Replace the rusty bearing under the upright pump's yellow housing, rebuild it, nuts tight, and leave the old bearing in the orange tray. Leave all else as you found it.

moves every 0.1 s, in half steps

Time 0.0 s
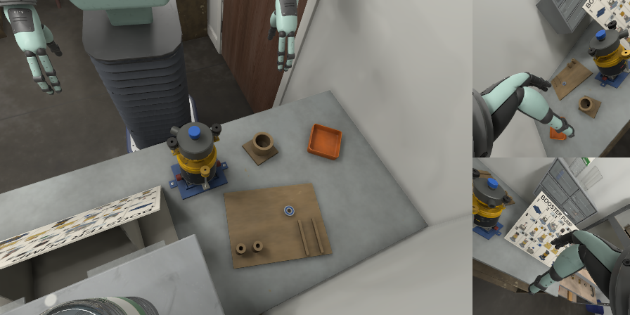C563 R419606350500600500522500402081t513490603i518589604m503590605e339563368 L533607375500600500478500598081t513510603i518411604m503411605e559583462

R497498501 L498496504
Lm500501500
Li498500500m500516499
Li497500500m500537488
R498496504 Li496500500m501548468
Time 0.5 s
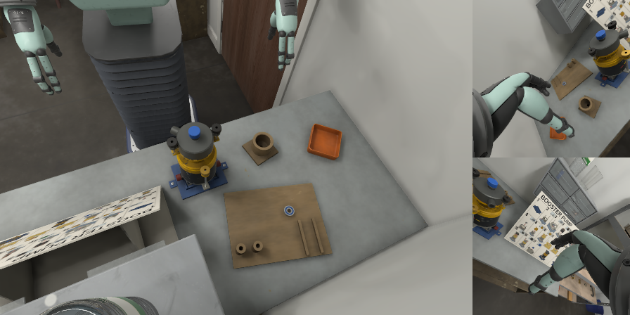C563 R419606350500600500522500402081t513490603i518589604m503590605e339563368 L533606375500600500478500598074t513510603i516411604m503436600e559583462

Li497500500m502537463
Li498500500m502518471
Lm501505487
Lm500502494
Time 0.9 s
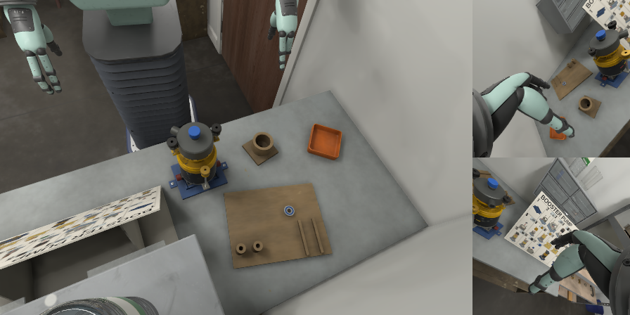C563 R419605350500600500522500402081t513490603i518589604m503590605e339563368 L533606375500600500478500598061t513510603i513411604m505463566e559583462

Lm500500496
Rm500499500
Ri498500500m500484499
Ri496500500m500463488
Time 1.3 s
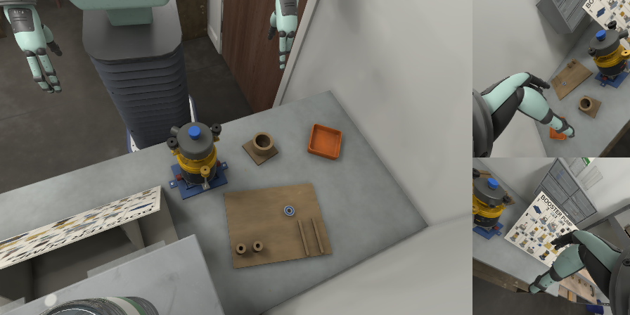C563 R419606350500600500522500402081t513490603i517589604m503581605e339563368 L533606375500600500478500598061t513511603i513411604m505463563e559583462

Ri496500500m501452468
Ri497500500m502463463
Rm502482471
Rm501495487
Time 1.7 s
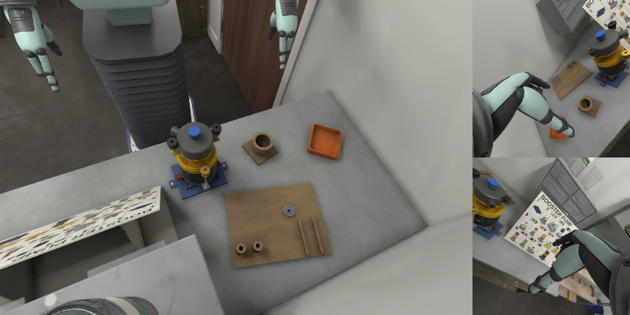C563 R419606350500600500522500402061t513490603i513589604m505537568e339563368 L533606375500600500478500598061t513511603i513411604m505463563e559583462

Rm500498494
Rm500500496 Li500501500
Rt500506501i499495501 L473498496498504504500t500494501i500506501
Rt500511501i499489501 L435500483498508508500t500489501i500511501e503512454
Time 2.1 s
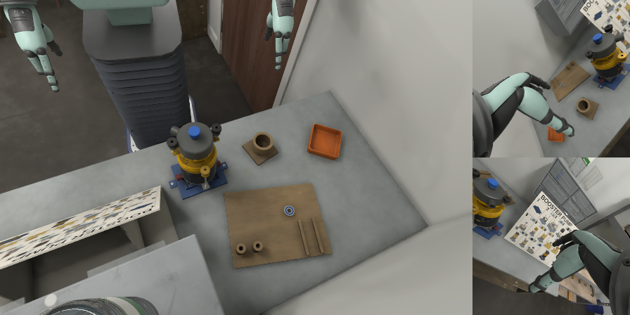C563 R419605350500600500522500402057t513492604i513586605m505537563e339563368 L529607374498600500480500598056t513508604i513415605m505463563e559583461

Rt500512501i500488501m500500499 L411500476498512513500t500488501i500514501e503526432
Rt500513500i500487500 L405500475498514513500t500487500i500514500e497534420
R497498501t500512500i500488500 L403502474498514513500t500488500i500513500e493538416
Rt500505500i500498500 L405500475497514514500t500489500i500505500
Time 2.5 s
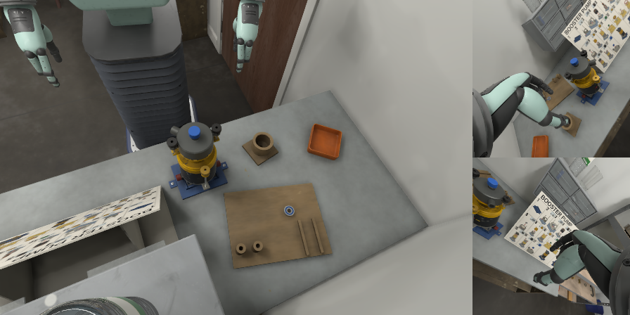C563 R419606350500600500522500402033t513507604i513570605m505537562e339563368 L508608367489599499490499599033t513493604i513432605m505463563e559589444

Rt500509500i500491500m500500499 L405500475497512514500t500494500i500504500
Rt500502500i500497500m500499500 L405500475497512514500t500496500
Rt500503500i500495500m500500501 L405502475499514515500t500495500i500508500m500500499e466532416
Rt500504500i500495500m500500501 L408502474500514513500t500499500i499501500e461532418
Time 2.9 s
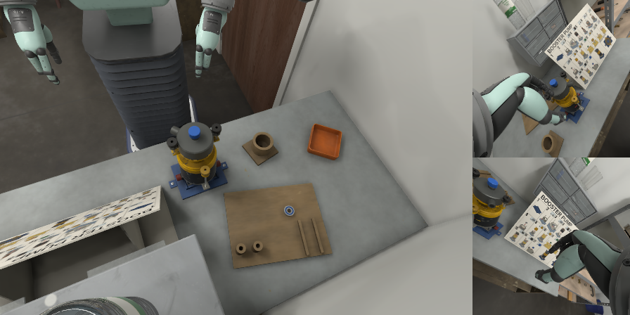C563 R419606350500600500522500402027t513511605i513566605m505536563e339563368 L487609362479598501500499600024t513486605i513436605m505463562e553594426

Rt501514498i502485498m500500498 L433500482499510511500t500494499i500506499
Rt500502500i500497500m500500499 L469498496t500501500i500497500
Rt500498500i500504500
Rm500500501
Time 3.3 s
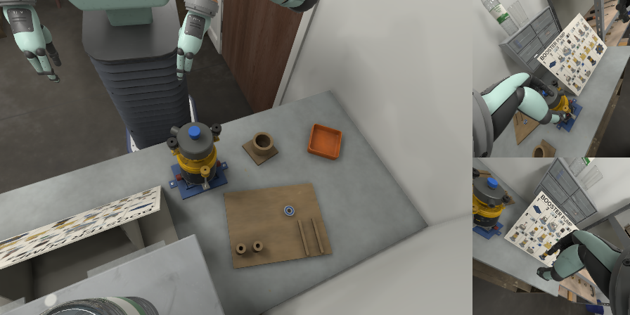C563 R419606350500600500522500402021t513515604i513562605m505536562e339563368 L480609360475597501503500600024t513486604i513435605m505463562e550597419

hold
hold
hold
R497496501 L499496502
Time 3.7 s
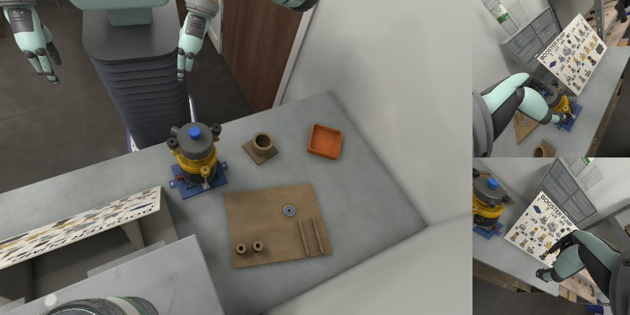C563 R419606350500600500522500402025t513513604i513565605m505536562e339563368 L480609360475597501503500600025t513487604i513434605m505463562e550597419

L499494502
R498496504
hold
hold
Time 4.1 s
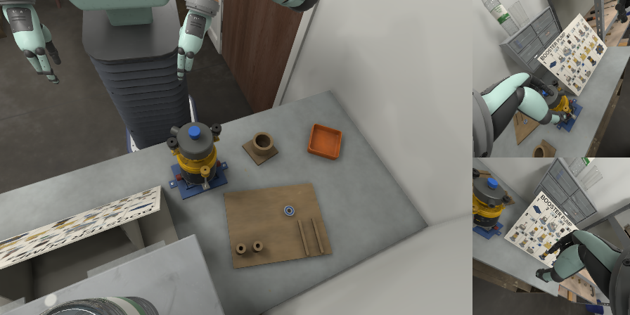C563 R419605350500600500522500402025t513513604i513565605m505536562e338563368 L480608360475597501503500600025t513487604i513434605m505463562e550597419

B501501502
B509506512
B522514527
B534521542
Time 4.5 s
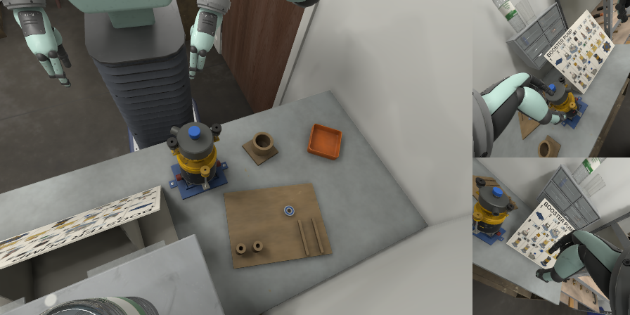C563 R428605346501600500527499404025t513513604i513565605m505536562e346563360 L490607359476597499497500600025t513487604i513434605m505463562e555597420

B539525549
B538525548
B531521540
B519513524
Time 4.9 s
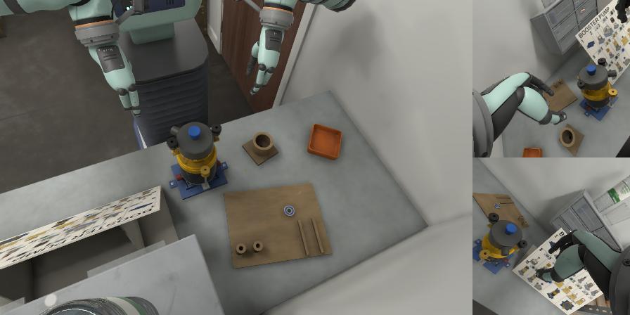C563 R462606333499600501540501408025t513513604i513565605m505536562e375563338 L520610354474597497484499599025t513487605i513434605m505463562e574597427

hold
hold
hold
hold
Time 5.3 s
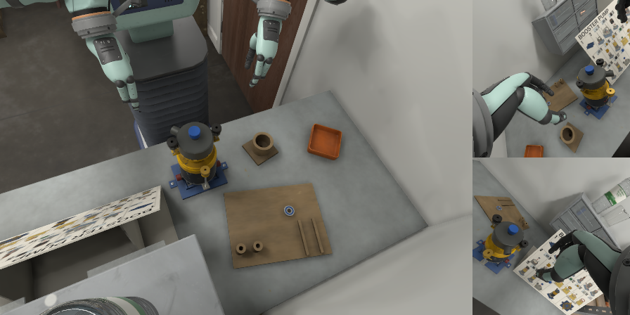C563 R458605335501600500540499408025t513513604i513565605m505536562e378563336 L517608357476597496484500599025t513487605i513434605m505463562e576596427

hold
hold
hold
hold
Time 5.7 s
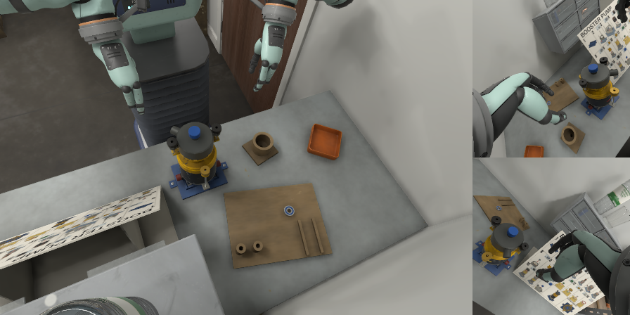C563 R461606334500600500540500408025t513513604i513565605m505536562e378563336 L520609355475597496484500599025t513487604i513434605m505463562e576597427

hold
hold
hold
R504502505504500498500
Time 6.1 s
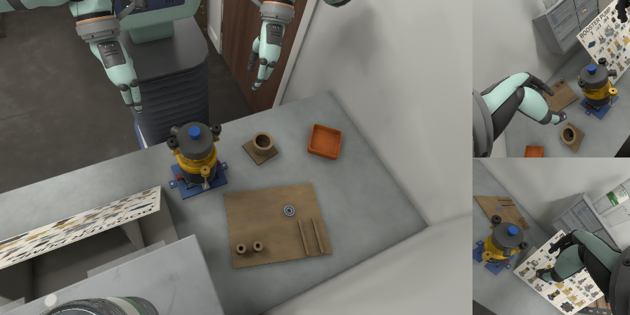C563 R460605334500600501540500408025t513513604i513565605m505536562e378563336 L519608356475597496484500599025t513487605i513434605m505463562e575597427

R507506513510500493500
R512508524519502489500e498510496
R515512537528502484500e492512497
R520514546537504478500e489522494
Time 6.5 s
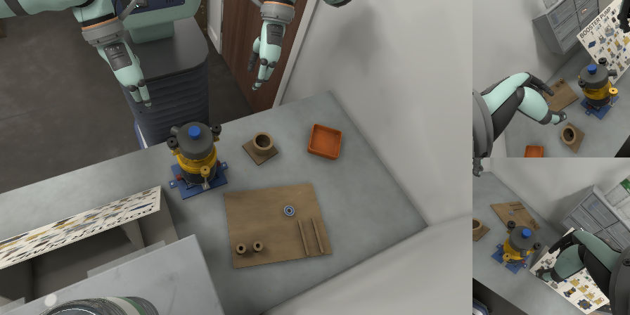C563 R464608341510598518540512409025t513513604i513565605m505536562e378565335 L519609356475597496484500599025t513487605i513434605m505463562e576597427

R526512555548508474500e490530493
R528506565558512471500e490532493
R531496574568516467500e489536494
R533480581581522464500e484540495
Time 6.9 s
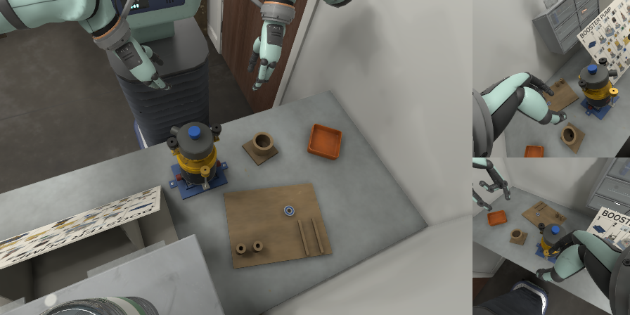C563 R472609357535575557537545418025t513513604i513565605m505536562e376571334 L519608356475597496484500599025t513487604i513434605m505463562e576597427

R533462581594528464500e481548495
R532438570608534465500e478550499
R530418553620540469500e477552500
R525402527632544473500e473556502
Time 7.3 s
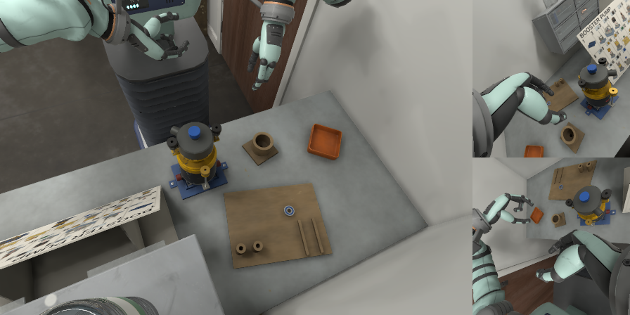C563 R480592371565502576536587466025t513513604i513565605m505536562e371581334 L519609356475597496484500599025t513487604i513434605m505463562e576597427

R518392493644546477500e475556506
R509394456653548482500e470556510
R498406418658546485500e469556511
R484426387662544486500
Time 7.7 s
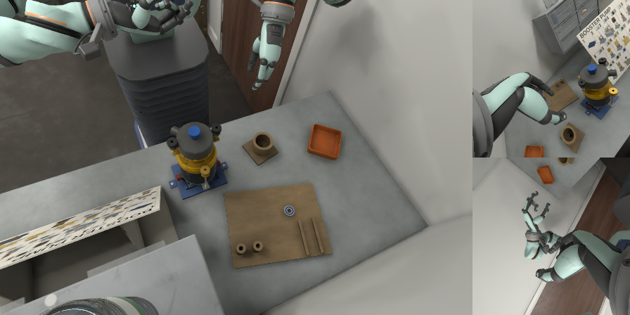C563 R482568356579438506550569552025t513513604i513565605m505536562e365591336 L519609356475597496484500599025t513487604i513434605m505463562e576597427

R470454366664542487500
R456484360662540486500
R447510369658536485500
R439534382650534482500
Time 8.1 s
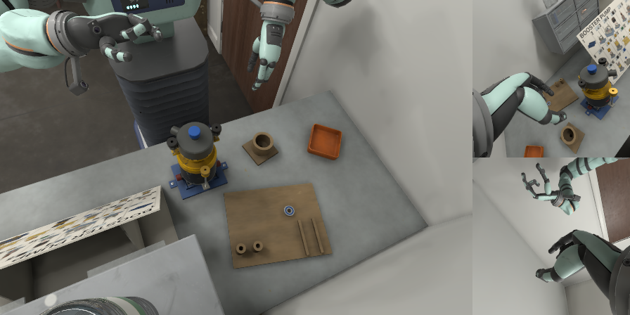C563 R472568324563479426572480567025t513513604i513565605m505536562e357598340 L519608356475597496484500599025t513487604i513434605m505463562e576597427

R434552402644536480500
R433564423637536479500
R432570448629536480500e474508520
R432574470617538482500e474506520
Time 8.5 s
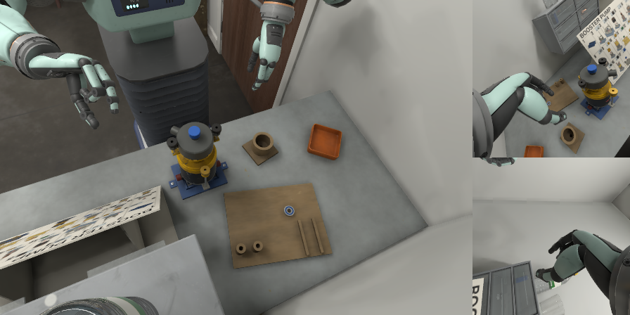C563 R456586308545552428573432496025t513513604i513565605m505536562e350601345 L519608356475597496484500599025t513487604i513434605m505463562e576597427

R435574490608540485500e479504517
R438570505598540487500e481500515
R442562516587538492500e481496515
R446554524578536497500e485496513
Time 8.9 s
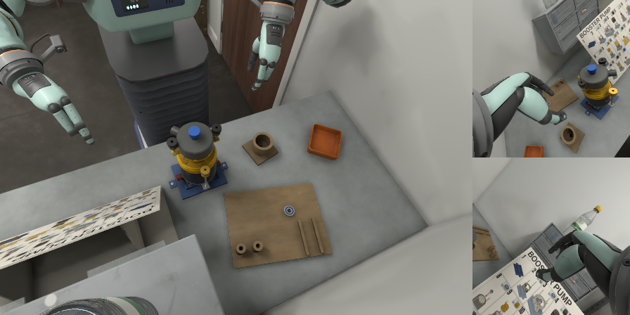C563 R443603311536588468557452433025t513513604i513565605m505536562e345601349 L519608356475597496484500599025t513487605i513434605m505463562e576597427

R450544529568534500500e486494512
R454536533557530501500e486496512
R462528534547526501500e490498510
R468520528539522502500e495496506
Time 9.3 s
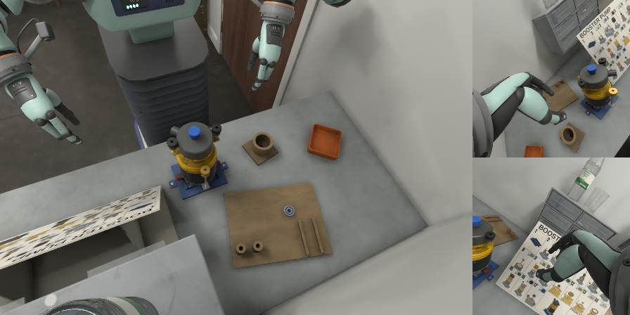C563 R434611319533594499540485409025t513513604i513565605m505536562e341600353 L519608356475597496484500599025t513487605i513434605m505463562e575597427

R474514523529516505500e498494503
R481508518522512504500e499496502
R487506513515508504500
R494502508
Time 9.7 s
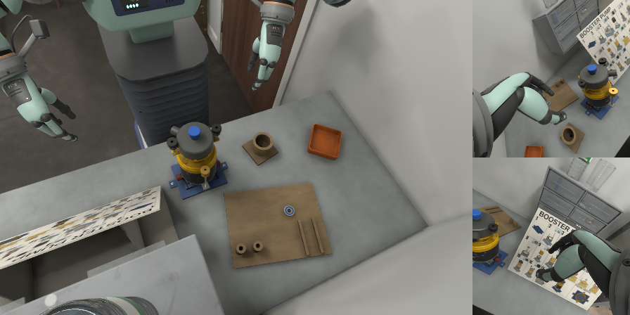C563 R430613322531595510532500405025t513513604i513565605m505536562e340599354 L519608356475597496484500599025t513487605i513434605m505463562e575597427

hold
R499496504500500500500
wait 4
R500496503
hold
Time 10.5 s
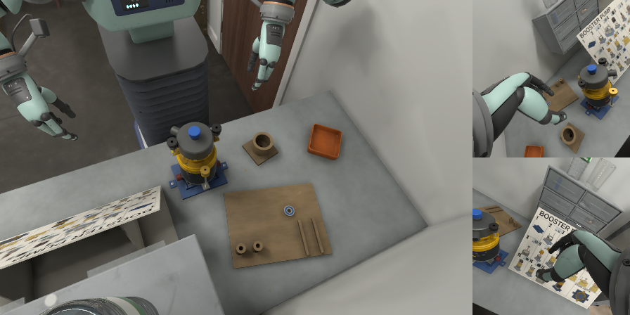C563 R430613323531595510532500405025t513513604i513565605m505536562e340598354 L519608356475597496484500599025t513487605i513434605m505463562e575597427

hold
R525500504e524512476 L481510483499502502500
R551504506e547516455 L461522462499504504500
R572510505e567518443 L447532447500506507500
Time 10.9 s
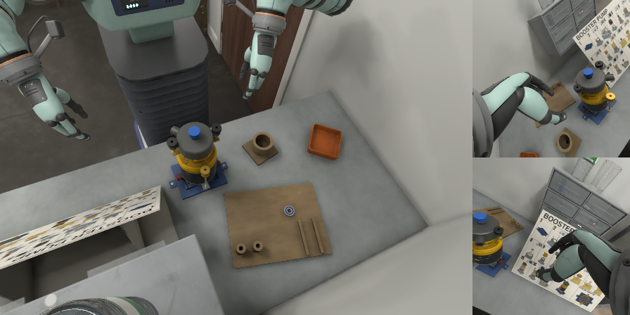C563 R437614323530595510532500405025t513513604i513565605m505536562e345600349 L513612350473596497486499599025t513487605i513434605m505463562e573600422

R586512506e582520439 L439538438498508506500
R591510510e592520442 L440542441498508506500
R593508511e593518451 L447542451497506508500
R593510511e597520459 L466540472
